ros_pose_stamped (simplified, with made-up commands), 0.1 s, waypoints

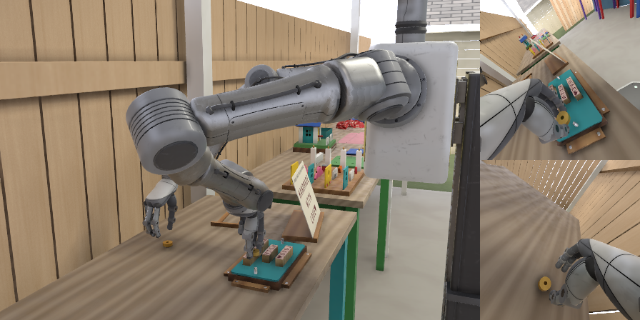R 722 -5 56, 0 0 -100, 18 98 0, 47, tips 13 19 134, 25 82 135, 7 83 135, -11 44 71. L 387 101 86, 0 0 -100, -8 100 0, 22, tips 15 -30 134, 26 -69 136, 7 -67 135, -11 -47 60. Base. Camera -23 1091 543, 40 -89 -21, -91 -41 -1
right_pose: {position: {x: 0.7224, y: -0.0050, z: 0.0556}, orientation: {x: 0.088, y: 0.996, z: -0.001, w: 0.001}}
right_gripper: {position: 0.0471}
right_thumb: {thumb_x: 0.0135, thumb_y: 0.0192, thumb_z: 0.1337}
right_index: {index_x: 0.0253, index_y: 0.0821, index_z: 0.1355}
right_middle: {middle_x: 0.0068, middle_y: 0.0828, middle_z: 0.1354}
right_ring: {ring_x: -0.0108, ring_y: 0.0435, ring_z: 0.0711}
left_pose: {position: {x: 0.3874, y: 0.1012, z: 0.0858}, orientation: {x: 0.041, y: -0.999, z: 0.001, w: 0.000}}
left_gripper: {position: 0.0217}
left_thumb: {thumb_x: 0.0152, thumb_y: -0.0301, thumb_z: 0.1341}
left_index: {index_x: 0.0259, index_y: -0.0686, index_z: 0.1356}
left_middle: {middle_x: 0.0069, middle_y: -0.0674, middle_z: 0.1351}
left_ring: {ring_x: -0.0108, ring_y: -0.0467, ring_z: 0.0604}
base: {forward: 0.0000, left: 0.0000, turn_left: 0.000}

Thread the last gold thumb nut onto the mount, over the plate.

right_pose: {position: {x: 0.7224, y: -0.0050, z: 0.0536}, orientation: {x: 0.090, y: 0.996, z: 0.000, w: 0.002}}
right_gripper: {position: 0.0468}
right_thumb: {thumb_x: 0.0133, thumb_y: 0.0183, thumb_z: 0.1343}
right_index: {index_x: 0.0253, index_y: 0.0818, index_z: 0.1354}
right_middle: {middle_x: 0.0068, middle_y: 0.0828, middle_z: 0.1352}
right_ring: {ring_x: -0.0108, ring_y: 0.0436, ring_z: 0.0714}
left_pose: {position: {x: 0.3873, y: 0.1012, z: 0.0857}, orientation: {x: 0.041, y: -0.999, z: 0.001, w: -0.002}}
left_gripper: {position: 0.0067}
left_thumb: {thumb_x: 0.0153, thumb_y: -0.0417, thumb_z: 0.1313}
left_index: {index_x: 0.0243, index_y: -0.0610, index_z: 0.1339}
left_middle: {middle_x: 0.0067, middle_y: -0.0633, middle_z: 0.1340}
left_ring: {ring_x: -0.0108, ring_y: -0.0468, ring_z: 0.0604}
base: {forward: -0.0003, left: 0.0001, turn_left: 0.000}
